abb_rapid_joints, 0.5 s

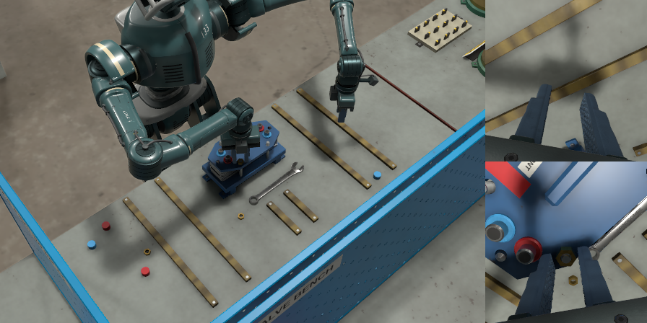R joints 88 18 -96 110 -94 84 -54, 359 -8 956, 0 0 -100, 55 84 0, 25. L joints 111 65 -123 105 95 -74 86, 432 346 962, 0 0 -100, 76 -65 0, 31. Torso joints 432. Base. Camera 1197 -698 2364, -47 39 -80, 64 77 0
T_ROB_R: MoveAbsJ [87.9,18.3,-95.9,110.3,-94.3,84.4,-54.4], vmax, fine, tool0;
T_ROB_R: g_MoveTo 24.8;
T_ROB_L: MoveAbsJ [111.2,65.2,-123.4,105.3,95.0,-74.5,86.0], vmax, fine, tool0;
T_ROB_L: g_MoveTo 30.9;
Set_torso [432.3];
Set_base [0.0,0.0,0.0];

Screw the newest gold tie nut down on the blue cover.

T_ROB_R: MoveAbsJ [88.4,18.2,-97.2,110.1,-94.0,83.1,-117.7], vmax, fine, tool0;
